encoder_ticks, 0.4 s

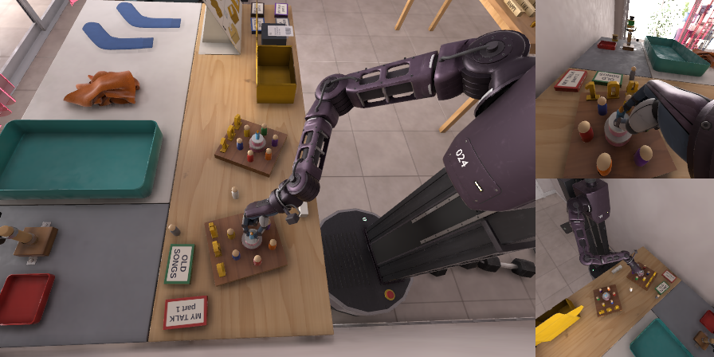R joints 49 31 -82 96 8 -56 118, 540 -14 90, 21 50 -84, 92 -38 0, 3, tips 13 29 105, 13 51 105, 6 38 53, -8 35 48, -18 35 43. Torso joints 722. Camera 554 181 775, -10 -46 -88, -99 14 4
2608,2400,1113,3142,2145,1407,3386,3,13,29,105,13,51,105,6,38,53,-8,35,48,-18,35,43,722

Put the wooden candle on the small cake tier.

2618,2401,1096,3140,2145,1410,3401,7,13,26,105,13,54,105,5,38,53,-8,36,47,-18,35,43,722
